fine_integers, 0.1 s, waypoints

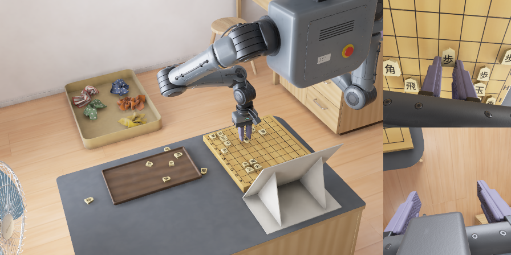R 377 -168 194, 25 21 -95, 97 -3 25, 94. L 222 139 62, 0 0 -100, 17 99 0, 21. Base. Camera -1150 994 1305, 74 -33 -59, -45 -89 -7
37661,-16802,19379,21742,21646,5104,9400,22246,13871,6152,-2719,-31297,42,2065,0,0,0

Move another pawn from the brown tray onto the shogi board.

37675,-16850,19343,21825,21574,5072,9400,22170,13937,5052,-2848,-31271,117,1479,1,-2,-2
